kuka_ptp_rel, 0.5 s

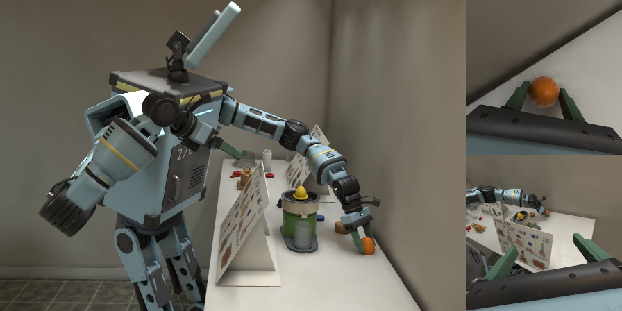R joints 36 64 15 136 -73 78 -4, 346 -252 424, 43 71 -56, 86 -52 0, 110. L joints 84 27 -99 61 -108 40 23, 647 200 20, 43 -17 -89, -34 -94 1, 58. Torso joints 496. Base. Camera 868 -1244 714, -43 86 -26, 89 45 1

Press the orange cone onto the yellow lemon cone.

R: PTP_REL {A1 -0.34, A2 -0.14, A3 -0.03, A4 -0.01, A5 -0.17, A6 0.02, A7 -0.11}
L: PTP_REL {A1 7.00, A2 5.59, A3 -0.19, A4 12.45, A5 -1.40, A6 7.00, A7 7.20}
L: GRIP(48.1)
SET_torso({t1 1.0})
